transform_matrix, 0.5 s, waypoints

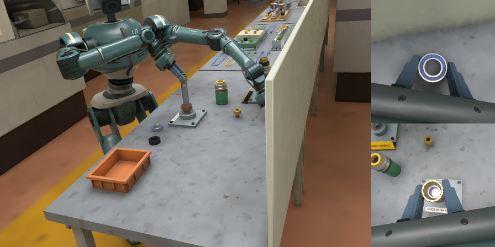R 446 88 190, 40 45 -79, 75 -67 0, 32. L 737 341 17, 60 10 -79, 15 -99 -1, 47. Base. Camera 1579 -593 617, -78 46 -43, 55 83 -11
right matrix: 0.529 0.746 0.405 0.446 0.592 -0.666 0.453 0.088 0.608 0.000 -0.794 0.190; gripper: 0.032
left matrix: 0.782 0.154 0.604 0.737 0.115 -0.988 0.103 0.341 0.613 -0.011 -0.790 0.017; gripper: 0.047
base: 0.000 0.000 0.000

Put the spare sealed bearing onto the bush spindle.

right matrix: 0.550 0.725 0.415 0.499 0.573 -0.689 0.443 0.028 0.607 -0.006 -0.795 0.187; gripper: 0.000
left matrix: 0.785 0.123 0.607 0.731 0.090 -0.992 0.084 0.338 0.613 -0.011 -0.790 0.041; gripper: 0.036
